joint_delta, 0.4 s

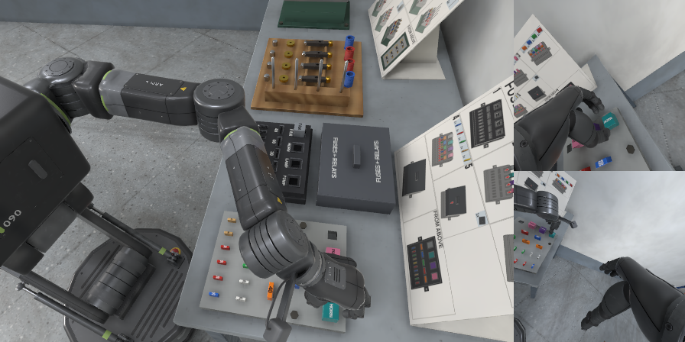R joints 144 51 -84 117 -80 98 -113, 396 -186 322, 0 0 -100, 100 0 0, 96, tips 15 -12 123, 21 106 124, 4 106 125, -13 107 122, -28 104 102. L joints 96 15 -83 66 52 -80 67, 688 81 58, -2 0 -100, -96 -27 2, 37, tips 15 -21 124, 24 -73 125, 7 -73 125, -10 -40 66, -21 -39 59. Torso joints 189. Base. Camera 663 -86 655, -30 51 -81, 90 43 -6

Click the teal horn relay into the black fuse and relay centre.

R499500500500500500500500 L492495498494492509504500t500500500i500500500m500499500r500500500l500500500 B500500500
